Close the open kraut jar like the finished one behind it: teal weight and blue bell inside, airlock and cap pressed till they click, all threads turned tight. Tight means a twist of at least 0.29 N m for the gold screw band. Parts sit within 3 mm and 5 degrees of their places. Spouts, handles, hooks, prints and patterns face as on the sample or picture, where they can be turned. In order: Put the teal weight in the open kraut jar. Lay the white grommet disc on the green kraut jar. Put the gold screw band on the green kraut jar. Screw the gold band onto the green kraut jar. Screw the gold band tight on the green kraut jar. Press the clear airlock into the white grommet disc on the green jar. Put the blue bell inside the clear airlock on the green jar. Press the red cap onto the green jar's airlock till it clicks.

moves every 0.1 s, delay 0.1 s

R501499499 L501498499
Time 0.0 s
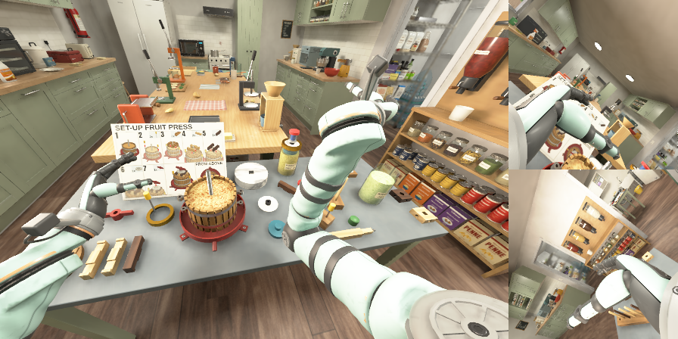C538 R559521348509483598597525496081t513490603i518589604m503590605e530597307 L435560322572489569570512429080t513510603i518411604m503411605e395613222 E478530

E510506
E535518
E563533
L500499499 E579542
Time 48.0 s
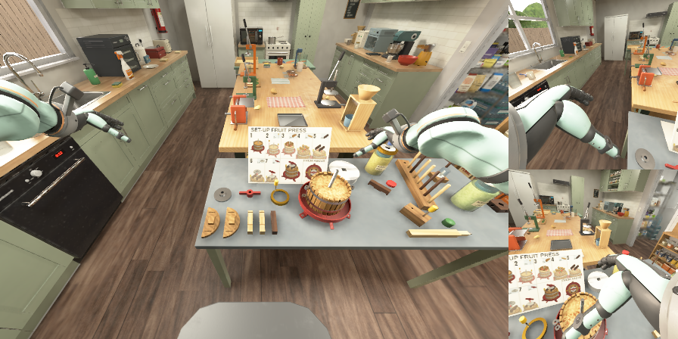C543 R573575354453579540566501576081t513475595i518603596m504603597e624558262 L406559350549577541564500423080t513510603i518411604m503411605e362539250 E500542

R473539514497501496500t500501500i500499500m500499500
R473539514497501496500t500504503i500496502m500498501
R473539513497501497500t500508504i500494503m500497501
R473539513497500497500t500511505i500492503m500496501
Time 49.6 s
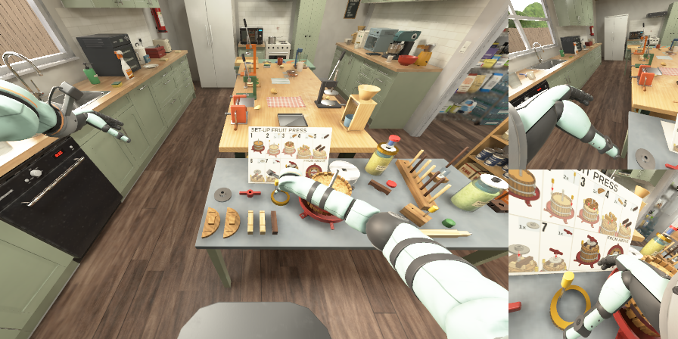C543 R528651379476594523569500573081t513477596i517602596m504602597e569594296 L406559349549577541564499423080t513510603i518411604m503411605e362538250 E500542

R500521500500500500500
R501514499
R502506499
hold
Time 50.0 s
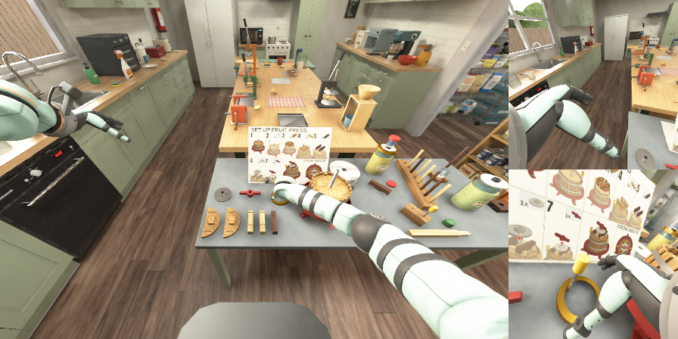C543 R527659380476595522569500572081t513477596i517602596m504602597e565596295 L407559349549577541564499423080t513510603i518411604m503411605e362538250 E500542

hold
R502505499t500502501i500497502m500498502
R503512500i500497501m499500500
R502517500t500507503i500495502m500498500
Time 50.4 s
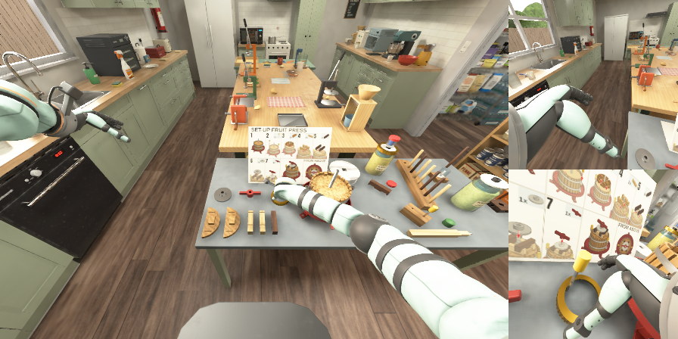C543 R528661380476595523569500572081t513477596i517602597m504602598e564596295 L406559350550577541564499423080t513510603i518411604m503411605e362538250 E500542

R502519499t500502501i500499500m500499500
R502516499t500503501i500497501m500498501
R501511499t500507503i500495503m500497502
R501505498t500511504i500492504m500495502
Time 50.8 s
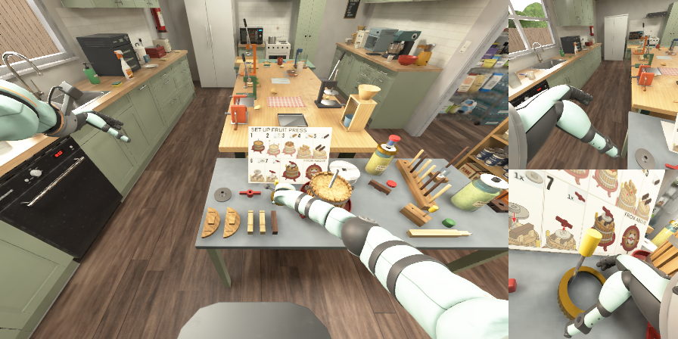C543 R528669380476595522569500572081t513482598i517598598m504600598e559598295 L406559350550577541564499423080t513510603i518411604m503411605e362538250 E500542

Rt500510504i500493503
Rt500494498i500504499m500502500
Rt500490496i500507497m500503500
Rm500501501
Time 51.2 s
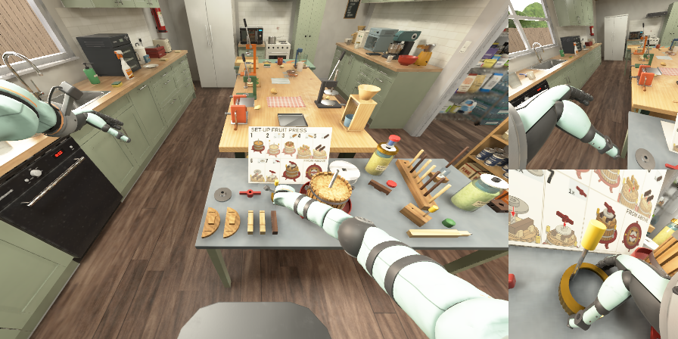C543 R528671380476595523569500572081t513489601i517593601m504596600e558598295 L406559349550577541564499423080t513510603i518411604m503411605e362538250 E500542

R500499500t500496498i500502499m500496503
Rt500498499m500495503
R500499500m500495503
R499500500m500494503
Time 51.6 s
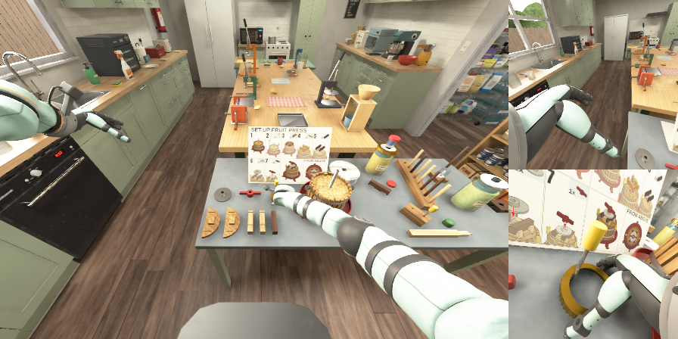C543 R528671380476595523569500572081t513480598i517598599m504597601e557598295 L406559350550577541564499423080t513510603i518411604m503411605e362538250 E500542

Rm500494503
Rm500493503
R499500499m500493503
Rm500492502
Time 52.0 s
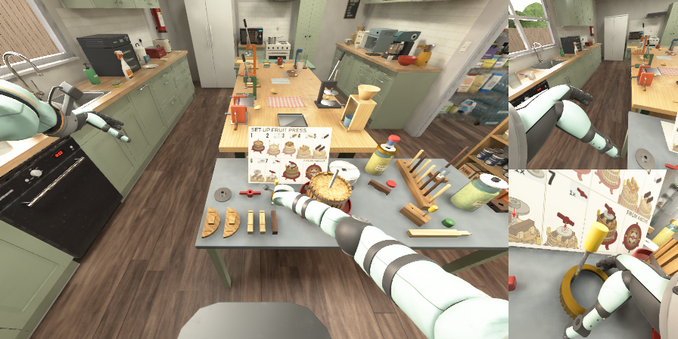C543 R528670381477595523569499572081t513479598i517598599m504596603e556597295 L406559350550577541564499423080t513510603i518411604m503411605e362539250 E500542

R499501499m500492502
hold
hold
hold
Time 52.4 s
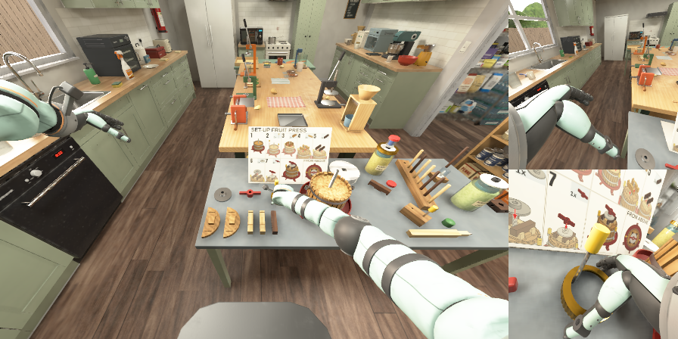C543 R528670381477595524569498572081t513479597i517598599m504594604e555597296 L406559350550577541564499423080t513510603i518411604m503411605e362539250 E500542

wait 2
Rm500497501
Rt500504502i500497502
Rt500509504i500494503m500495501
Rt500512505i500491503m500493501
Rt500511504i500492503m500491502
Rt500508502i500494502
hold
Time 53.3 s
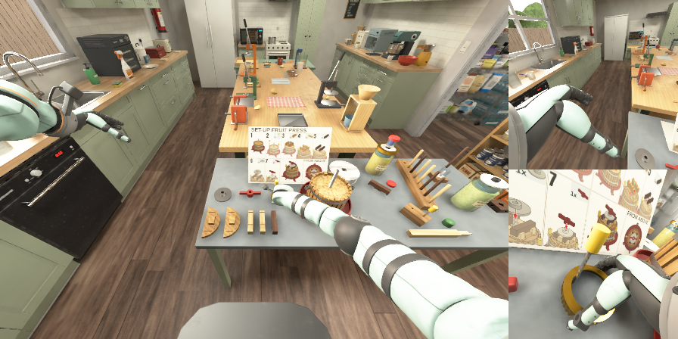C543 R528670381477595523569499572081t513489602i517591602m504593604e555597295 L406559350550577541564499423080t513510603i518411604m503411605e362539250 E500542

R500499498t500506501i500494502m499491502
Rt500507502
Ri500493503
Ri500493502
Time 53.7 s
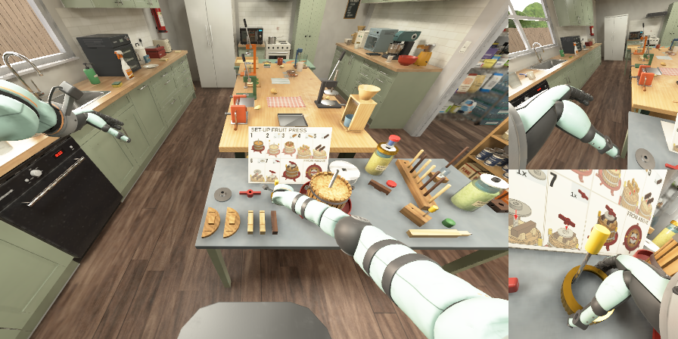C543 R527670381477595523569499572081t513490602i518591602m504591604e556597295 L406559350550577541564499423080t513510603i518411604m503411605e362539250 E500542

R500499499t500508502m499492501
R499500499t500509502i500493502m499492501
R498500500
R497500500
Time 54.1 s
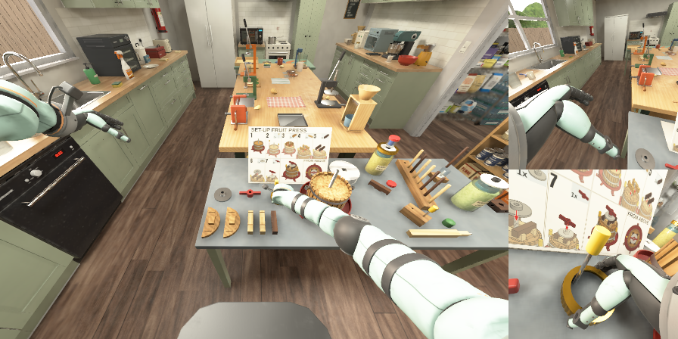C543 R527670382477595523569499572081t513490602i518590603m503590604e554597296 L406559350549577541564499423080t513510603i518411604m503411605e362539250 E500542

R497500501
R498500501
hold
hold
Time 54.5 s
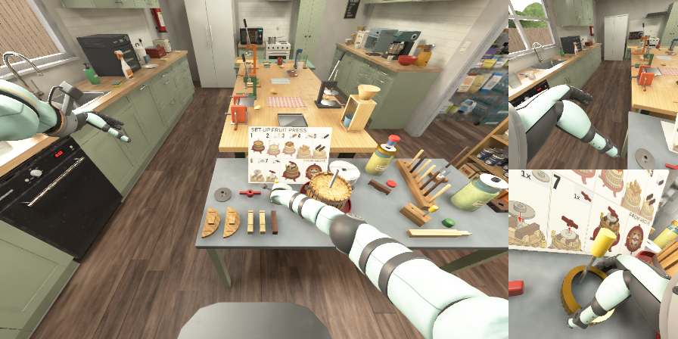C543 R526670382477595523569499572081t513490602i518590603m503590604e552596296 L406559350550577541564499423080t513510603i518411604m503411605e362539250 E500542

hold
Rt500505501i500496501m501495501
Rt500501500i500499500m500499500
Rt500499500i500501500m500501500
Rt500498499i500502499m499502499
Rt500498499i500502499m500502499
Rt500498498i500503498m500503498
Rt498494497i500506496m500508495
Ri500505497m499509495
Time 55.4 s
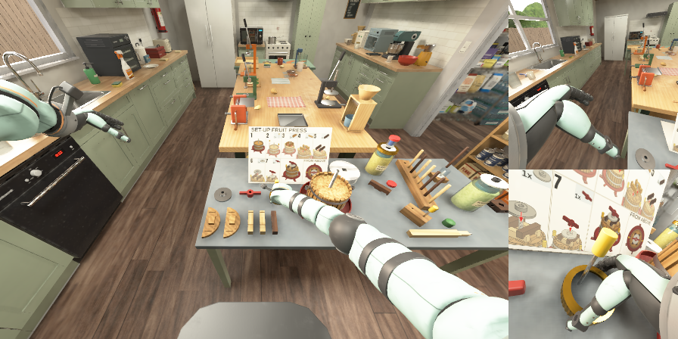C543 R526670382477595523569500572081t513487601i518593602m504592603e552596296 L407559350550577541564499423080t513510603i518411604m503411605e363539250 E500542

Rt498495498i500504498m500506497
Rt500497499
R501498498500500499500t501498499
R501498498499501497500m500499501
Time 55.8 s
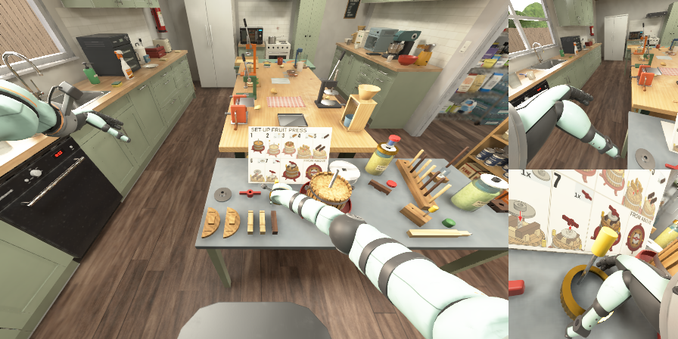C543 R526670382476595523569500572081t511481598i518598599m504600599e552596296 L406559349549577541564499423080t513510603i518411604m503411605e362538250 E500542

R501498498499501496500
R501499498499500495500
R501499498499500496500
R501498498499501498500
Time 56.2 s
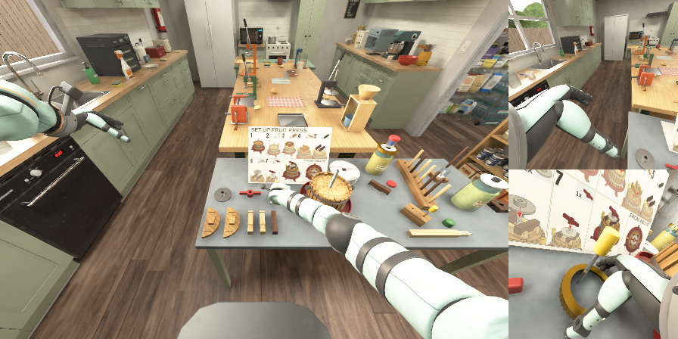C543 R526671382482596521569497572081t512480598i518599598m504600600e549596296 L406559349549577541564499423080t513510603i518411604m503411605e362538250 E500542

hold
hold
Rt500504502i500496503m500495503
Ri500495503
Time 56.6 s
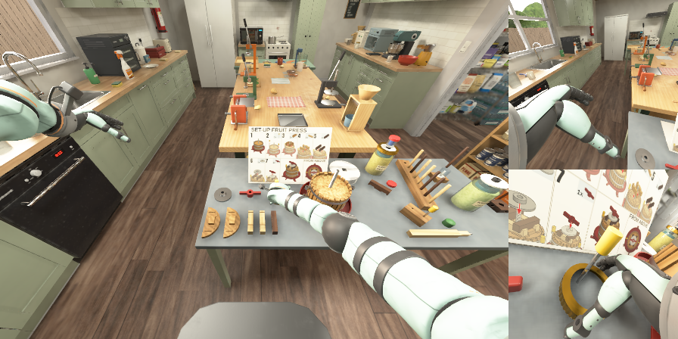C543 R526671382484597521570496571081t512480598i518598599m504599600e548595296 L407559349550577541564499423080t513510603i518411604m503411605e362538250 E500542

Rt500504502i500494503m500495503
Ri500493504m500495503
Ri500495503m500495503
Rt500501501i500495502m500495502
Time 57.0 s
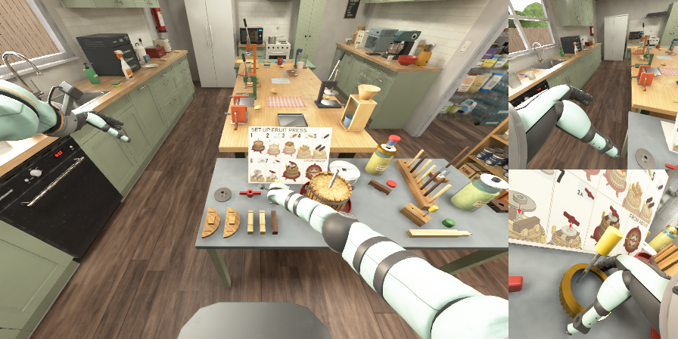C543 R526671382484597521570496571081t512484600i518592603m504593604e548595296 L407559349550577541564499423080t513510603i518411604m503411605e362538250 E500542

Rt500502502i500494502m500494501
Rt501500500i500499500m500494500
Rt500499499i500502499
Rm500495501
